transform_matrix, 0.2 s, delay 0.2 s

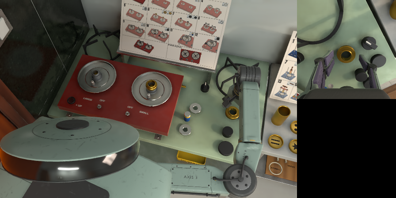R 681 -274 798, -1 0 -100, -50 -86 0, 72. Base. Camera 32 -237 1918, 43 24 -87, 41 -91 -5
matrix: 0.864 -0.504 -0.007 0.681 -0.504 -0.864 0.001 -0.274 -0.007 0.002 -1.000 0.798; gripper: 0.072
base: 0.000 0.000 0.000

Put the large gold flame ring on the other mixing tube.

matrix: 0.864 -0.503 -0.005 0.682 -0.503 -0.864 0.002 -0.273 -0.005 0.001 -1.000 0.780
